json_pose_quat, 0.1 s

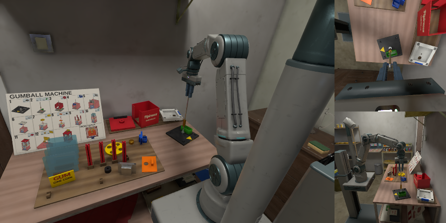R 562 -157 287, 0 0 -100, 99 15 0, 15. Base. Camera -167 377 615, 78 -43 -45, -44 -89 9
{"arm": {"position": [0.562, -0.157, 0.287], "rotation": [0.000, -0.651, -0.759, 0.001], "gripper": 0.015}, "base": [0.000, 0.000, 0.000]}

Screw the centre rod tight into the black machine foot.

{"arm": {"rotation": [0.000, -0.424, -0.906, 0.001]}}
